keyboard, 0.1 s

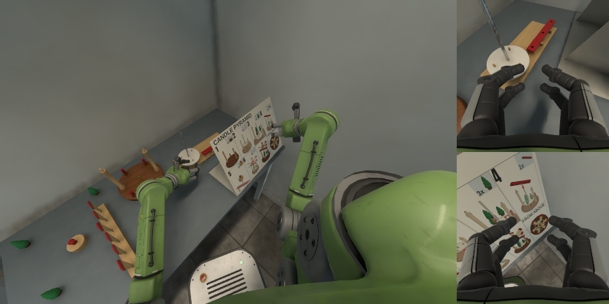R 241 468 512, -10 71 70, 99 0 14, 51, tips 18 -34 147, 18 34 147, -18 34 147, -18 -34 147. L -173 596 396, 26 56 78, 94 2 -33, 27, tips 18 22 147, 18 -22 147, -18 -22 147, -18 21 146. Base. Camera 683, 0 78 63, 100 0 0

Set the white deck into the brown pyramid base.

L> a10 r11 w4 i6 q1 l2
